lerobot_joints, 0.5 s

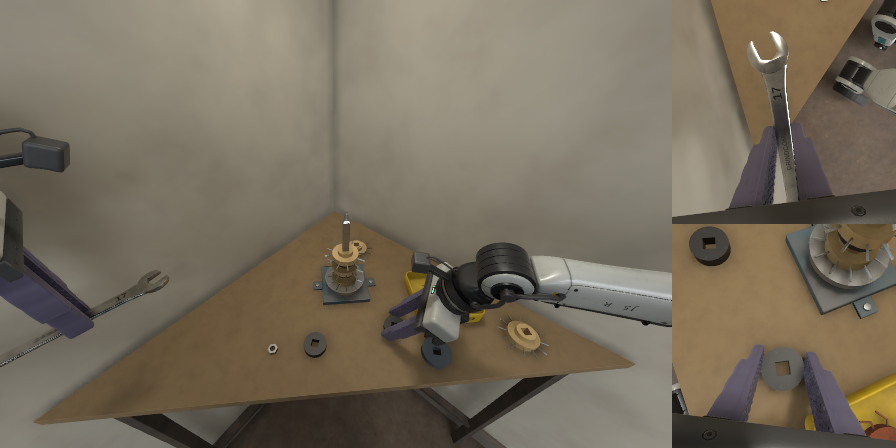R joints 64 66 -83 128 -112 57 8, 401 -166 19, 26 37 -89, 83 -56 1, 44. L joints 138 64 -120 120 114 -93 -1, 359 290 221, 0 0 -100, -80 -60 0, 17. Torso joints 327. Base. Camera 154 -12 506, 77 -11 -64, -14 -99 0
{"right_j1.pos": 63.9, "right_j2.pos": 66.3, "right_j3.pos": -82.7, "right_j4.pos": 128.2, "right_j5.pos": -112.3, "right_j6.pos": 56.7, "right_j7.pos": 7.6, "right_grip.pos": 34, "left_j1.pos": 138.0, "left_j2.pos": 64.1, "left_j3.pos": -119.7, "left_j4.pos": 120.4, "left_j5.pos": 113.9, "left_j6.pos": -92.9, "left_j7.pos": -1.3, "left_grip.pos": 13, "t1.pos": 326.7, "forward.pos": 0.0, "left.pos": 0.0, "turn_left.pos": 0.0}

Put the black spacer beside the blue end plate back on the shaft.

{"right_j1.pos": 68.4, "right_j2.pos": 67.3, "right_j3.pos": -78.9, "right_j4.pos": 130.8, "right_j5.pos": -105.8, "right_j6.pos": 62.1, "right_j7.pos": 7.7, "right_grip.pos": 27, "left_j1.pos": 138.0, "left_j2.pos": 64.1, "left_j3.pos": -119.7, "left_j4.pos": 120.4, "left_j5.pos": 113.9, "left_j6.pos": -92.9, "left_j7.pos": -1.3, "left_grip.pos": 0, "t1.pos": 326.7, "forward.pos": 0.0, "left.pos": 0.0, "turn_left.pos": 0.0}
